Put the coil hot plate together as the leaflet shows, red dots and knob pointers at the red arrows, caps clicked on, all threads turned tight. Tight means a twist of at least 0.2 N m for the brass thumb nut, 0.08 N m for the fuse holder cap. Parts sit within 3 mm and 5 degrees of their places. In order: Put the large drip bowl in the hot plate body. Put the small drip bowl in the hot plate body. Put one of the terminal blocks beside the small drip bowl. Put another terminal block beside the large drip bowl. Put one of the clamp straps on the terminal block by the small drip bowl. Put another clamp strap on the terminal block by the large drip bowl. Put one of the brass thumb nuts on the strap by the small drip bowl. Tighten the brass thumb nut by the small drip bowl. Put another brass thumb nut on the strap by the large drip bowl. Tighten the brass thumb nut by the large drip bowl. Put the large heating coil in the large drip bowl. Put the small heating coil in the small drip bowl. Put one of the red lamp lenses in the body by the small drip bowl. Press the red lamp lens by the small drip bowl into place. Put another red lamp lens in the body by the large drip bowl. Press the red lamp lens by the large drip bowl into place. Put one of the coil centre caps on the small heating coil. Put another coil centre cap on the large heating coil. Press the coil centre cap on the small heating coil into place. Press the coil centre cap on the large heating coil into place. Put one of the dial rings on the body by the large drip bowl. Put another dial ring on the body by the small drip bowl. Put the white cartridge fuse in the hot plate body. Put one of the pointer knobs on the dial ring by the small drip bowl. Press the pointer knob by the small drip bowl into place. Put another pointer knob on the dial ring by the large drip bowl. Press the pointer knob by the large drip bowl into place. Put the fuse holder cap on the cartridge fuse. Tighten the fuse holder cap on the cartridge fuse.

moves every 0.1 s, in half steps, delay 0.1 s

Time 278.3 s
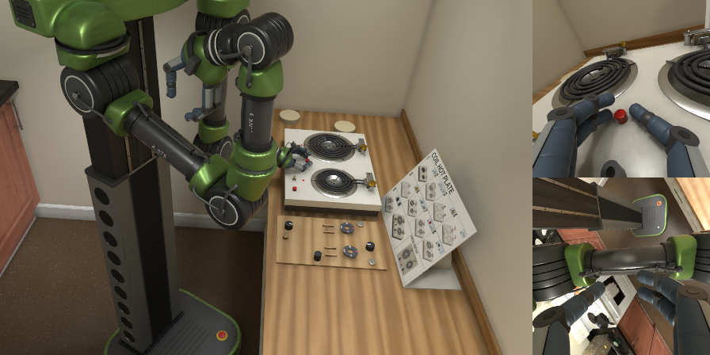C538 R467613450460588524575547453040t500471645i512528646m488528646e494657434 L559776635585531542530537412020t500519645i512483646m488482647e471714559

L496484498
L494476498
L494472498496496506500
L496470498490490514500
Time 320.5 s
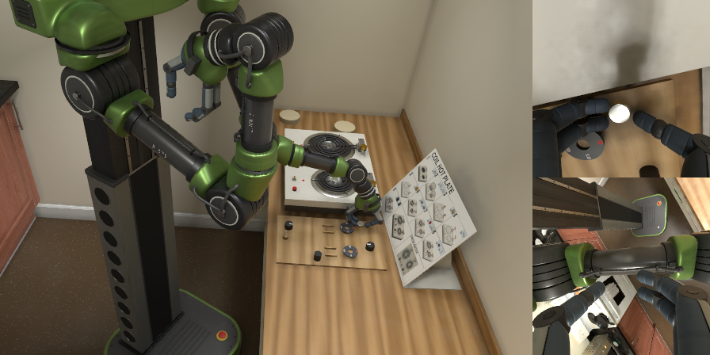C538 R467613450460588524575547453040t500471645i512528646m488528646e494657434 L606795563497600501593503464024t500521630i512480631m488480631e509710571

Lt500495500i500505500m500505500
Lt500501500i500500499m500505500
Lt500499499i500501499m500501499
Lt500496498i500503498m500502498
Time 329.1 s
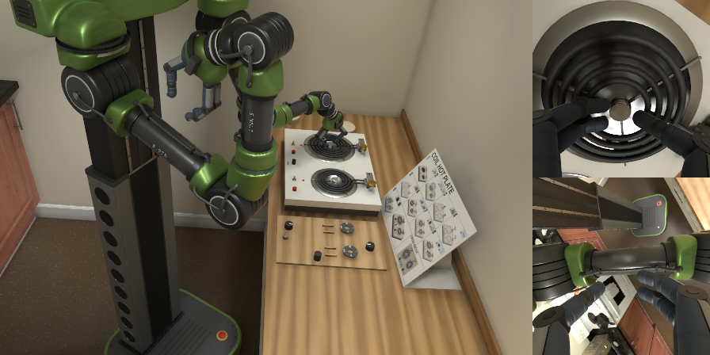C538 R467613450460588524575547453040t500471645i512528646m488528646e494657434 L586776664506600501594494532026t500522629i512479631m488479631e505707599

L498478500
L498470498
L496464498
L496464498
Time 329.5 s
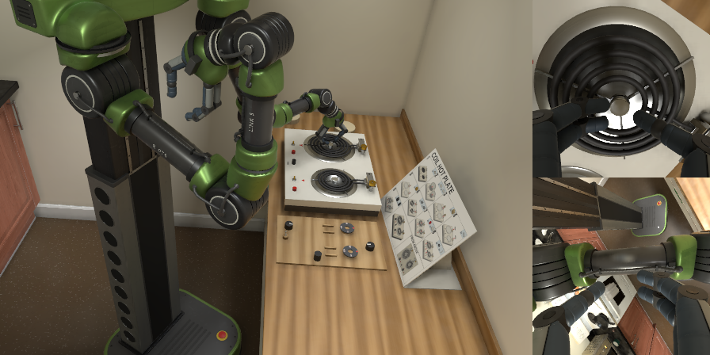C538 R467613450460588524575547453040t500471645i512528646m488528646e494657434 L586773664506600501594494532026t500522630i512479631m488479631e505707598

L496468500
L498478500
L498486500
hold
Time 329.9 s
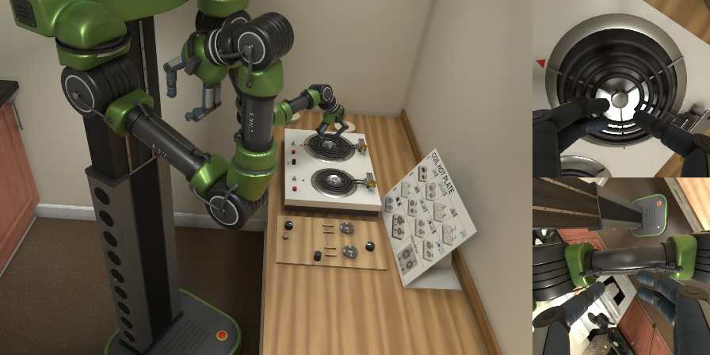C538 R467613450460588524575547453040t500471645i512528646m488528646e494657434 L586769664506600501594494532026t500522630i512479631m488479631e504707598

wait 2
Lt500501502i500502501m500502501
hold
Lt500502502i500502501m500502501
Lt500502502i500502501m500502501
Lt500502502i500502501m500502501
Lt500502502i500502501m500502501
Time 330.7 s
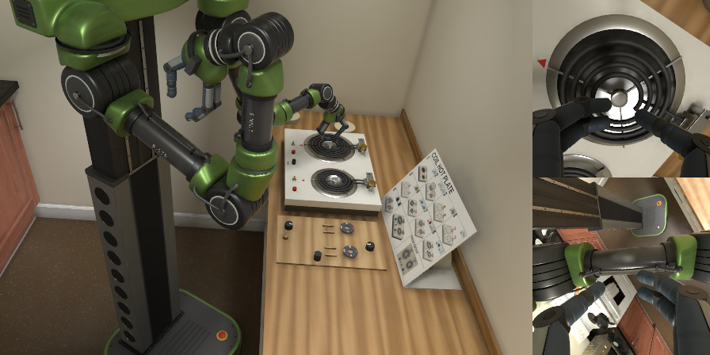C538 R467613450460588524575547453040t500471645i512528646m488528646e494657434 L586768664506600501594494532026t500525634i512482633m488482633e504707598

Lt500502502i500502501m500502501
Lt500503502i500502501m500502501
Li500502501m500502501
Lt500503502i500502501m500502501
Li500502501m500502501
Lt500502502i500502501m500502501
Lt500502502i500502501m500502501
Lt500503501i500503500m500503500
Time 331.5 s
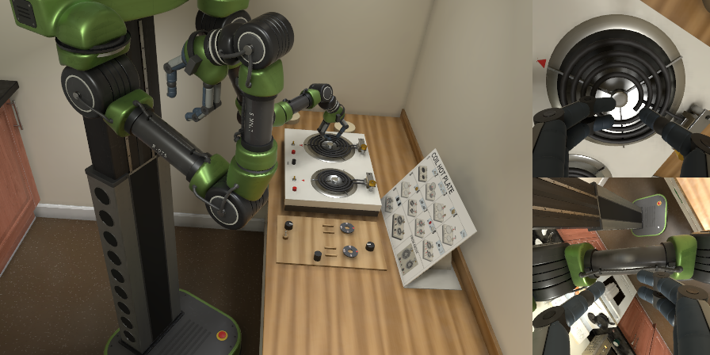C538 R467613450460588524575547453040t500471645i512528646m488528646e494657434 L586768664506600501594494532028t500531638i512486635m488486635e504707598

L496490492500502500500t500503502i500503500m500503500
L492478476500504502500t500503501i500503499m500503499
L483472444500512506500t500502501i500503499m500503499
L471472402498520510500t500503501i500503499m500503499
L461480364498530514500i500503499m500503499
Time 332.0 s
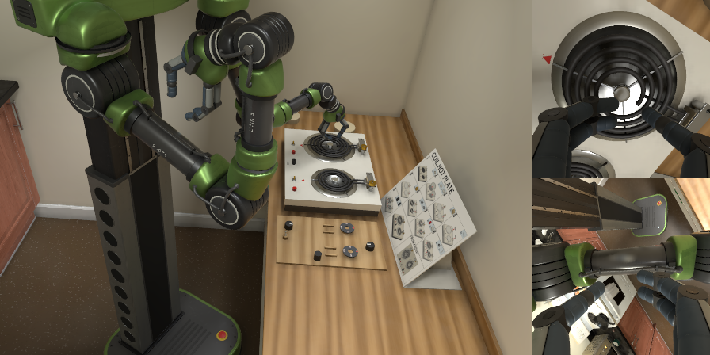C538 R467613450460588524575547453040t500471645i512528646m488528646e494657434 L585766661505600501595495530028t500534639i512489635m488489635e503708596

L455488338496538520500t500502501i500503499m500503499
L452494326496546522500t500502501i500503499m500503499
L452498322498550524500t500502501i500503499m500503499
L455502334498548522500t500502501i500503499m500503499
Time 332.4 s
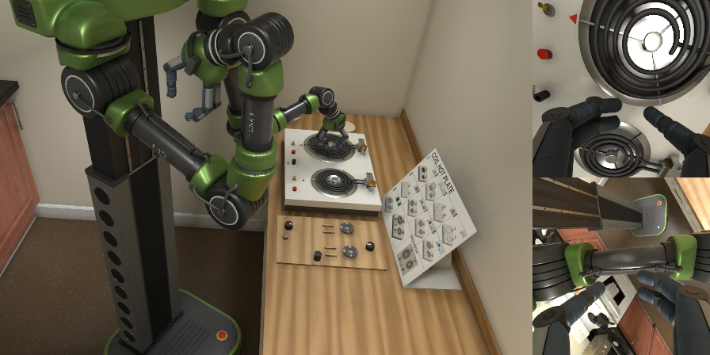C538 R467613450460588524575547453040t500471645i512528646m488528646e494657434 L578764635494600500599506509027t500537641i512493634m488493633e493713582

L459508352500544520500t500502501i500503499m500503499
L465514382500534514500t500502501i500503499m500503499
L473522416500526510500t500502501i500503499m500503499
L484520448t500502501i500503499m500503499
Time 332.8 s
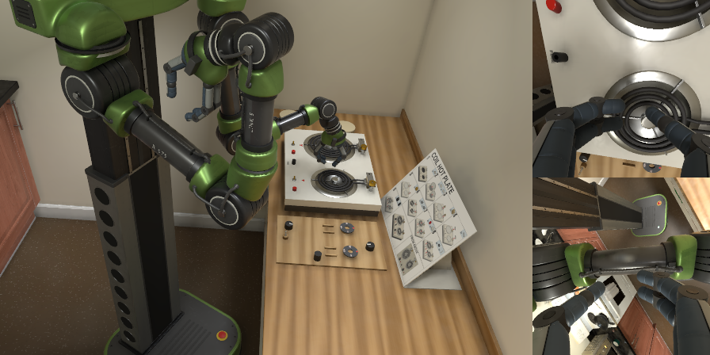C538 R467613450460588524575547453040t500471645i512528646m488528646e494657434 L573765614485599503598515488027t500539642i512496633m488496633e487714576

L492514474498508502500t500502501i500503499m500503499
Lt500502501i500503499m500503499
Lt500502501i500503499m500503499
L496500500t500502501i500503499m500503499
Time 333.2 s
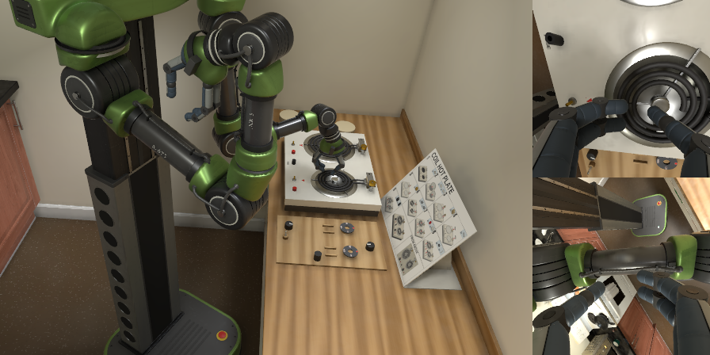C538 R467613450460588524575547453040t500471645i512528646m488528646e494657434 L571767607483598504597518481026t500542643i512499631m488499631e484715575

Lt500502501i500503499m500503499
L498500500t500503501i500503499m500503499
L502508500t500503501i500503499m500503499
L506518498t500503501i500503499m500503499
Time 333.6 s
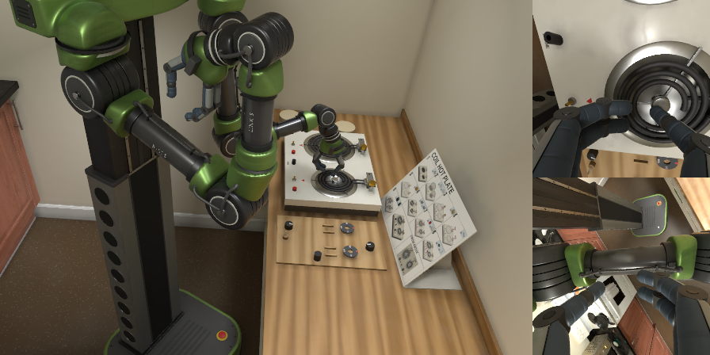C538 R467613450460588524575547453040t500471645i512528646m488528646e494657434 L571768607483598504597517481025t500546644i512504630m488504630e484715575

L504530498t500503501i500503499m500503499
L500538498t500503501i500503499m500503499
L494542500i500503498m500503498
L488550500t500505500i500503498m500503498
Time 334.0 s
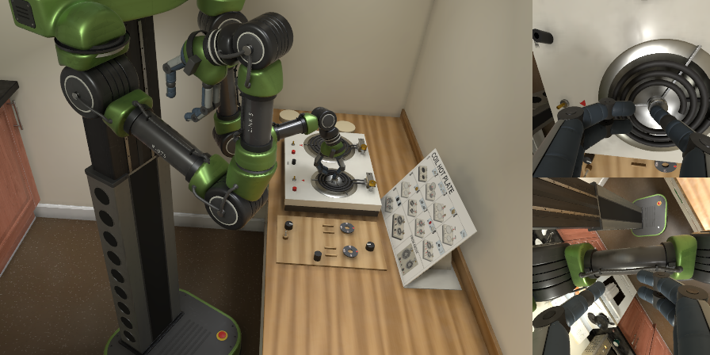C538 R467613450460588524575547453040t500471645i512528646m488528646e494657434 L572770607485599504597516481022t500545645i512507629m488507629e484715575

L486554500t500507500i500503498m500503498
L486556500t500507500i500503499m500503499
L486554500t500505501i500503499m500503499
Lt500501501i500503498m500503498
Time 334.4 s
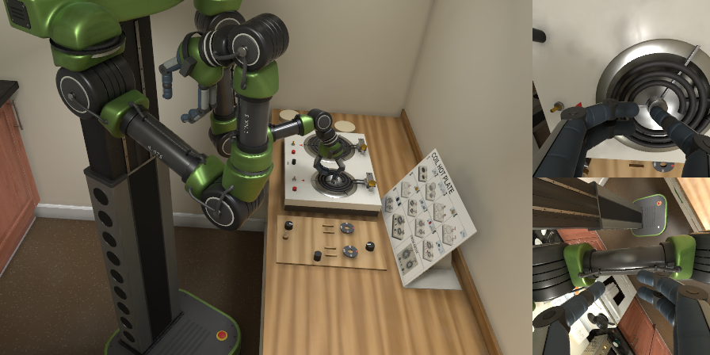C538 R466613449460588524575547453040t500471645i512528646m488528646e494658434 L572772607491600503598510481017t500545642i512510627m488510627e483715574

Lt500498502i500503498m500503498
Lt500498502i500503498m500503498
Lt500498502
Lt500498501
